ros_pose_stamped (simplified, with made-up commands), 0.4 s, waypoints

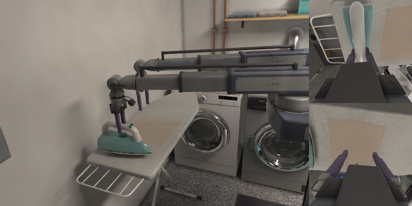R 801 67 1020, 0 0 -100, 0 -100 0, 80. L 775 352 1020, 0 0 -100, 1 -100 0, 29. Camera 137 1220 1596, 42 -82 -39, -90 -43 -8
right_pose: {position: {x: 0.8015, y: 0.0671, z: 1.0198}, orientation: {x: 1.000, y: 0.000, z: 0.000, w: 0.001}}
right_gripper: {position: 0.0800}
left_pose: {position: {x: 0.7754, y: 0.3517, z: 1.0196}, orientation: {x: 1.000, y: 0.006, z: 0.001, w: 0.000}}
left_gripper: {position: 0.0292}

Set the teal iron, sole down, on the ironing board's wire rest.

right_pose: {position: {x: 0.8010, y: 0.0677, z: 1.0202}, orientation: {x: 1.000, y: 0.000, z: -0.001, w: 0.001}}
left_pose: {position: {x: 0.7751, y: 0.4978, z: 1.0196}, orientation: {x: 1.000, y: 0.006, z: 0.001, w: 0.001}}
left_gripper: {position: 0.0000}
